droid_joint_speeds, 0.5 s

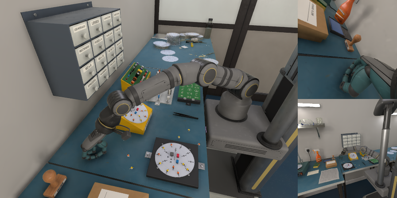R joints -34 60 8 45 -7 39 0, 572 412 1, 0 0 -100, 77 64 0, 1, tips 15 27 90, 16 46 92, 6 36 59. Torso joints 367. Base. Camera 325 704 488, 18 -80 -58, -97 -22 1

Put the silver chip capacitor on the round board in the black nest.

[-0.18, -0.36, -0.27, 0.52, -0.09, -0.14, 0.51, 0.99, 0.000, 0.000, 0.000, 0.000, 0.000, 0.000, 0.000, 0.000, 0.000, 0.000, 0.000, 0.000, 0.000]
